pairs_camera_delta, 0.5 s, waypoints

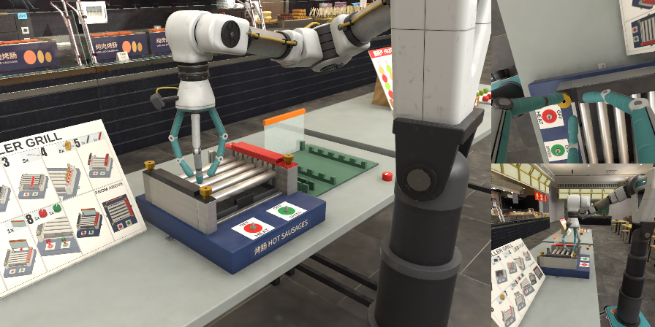R -97 22 916, 2 93 36, -6 -36 93, 34, tips 0 -23 199, 21 11 199, -20 12 200. Base. Camera 1326, -2 -93 -37

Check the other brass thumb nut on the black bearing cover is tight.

position x=-106 y=-50 z=+98 rotation rx=-0.9 ry=-55.5 rz=-21.7 grip=+1 thumb thumb_x=+0 thumb_y=-1 thumb_z=+0 index index_x=+0 index_y=+0 index_z=+0 middle middle_x=+0 middle_y=+0 middle_z=+0 | base forward=+0 left=+0 turn_left=+0.0
